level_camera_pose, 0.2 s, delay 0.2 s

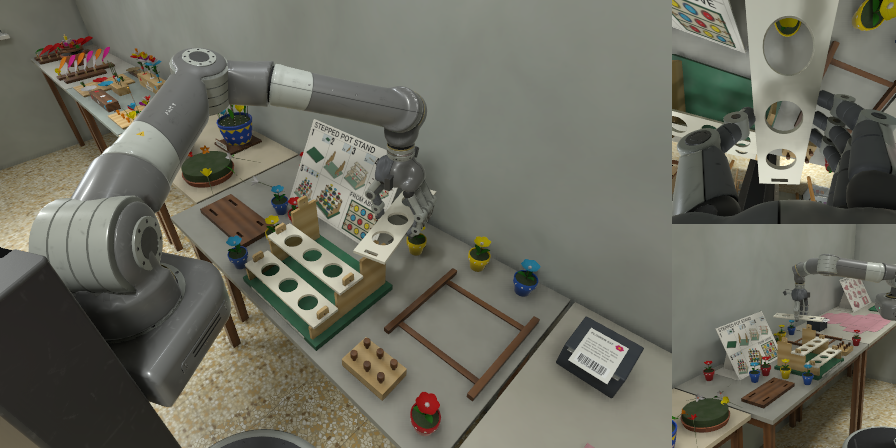R 116 622 781, 1 100 1, 85 0 -53, 74, tips 0 -49 176, 30 48 178, 0 48 178, -30 48 178. Base. Camera 856, -4 63 78, 100 6 0
R529656445501600501585500447074t500500500i500500500m500500500r500500500 B500500500

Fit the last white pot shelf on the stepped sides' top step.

R515655450501600500599499489059t500524495i500486498m500485498r500486498
